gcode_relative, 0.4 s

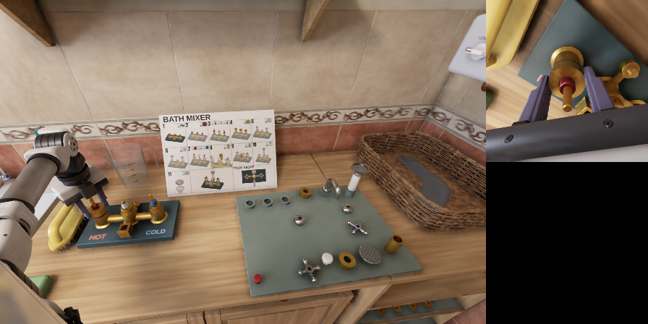R 416 633 972, 0 0 -100, 100 -9 0, 42. Base. Head 28 37. Camera 246 40 1473, 70 37 -61, 47 -88 0

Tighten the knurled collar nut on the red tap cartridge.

G91 G1 X-0.3 Y-0.9 Z0.2 A0.0 B0.0 C-0.7 S56.9
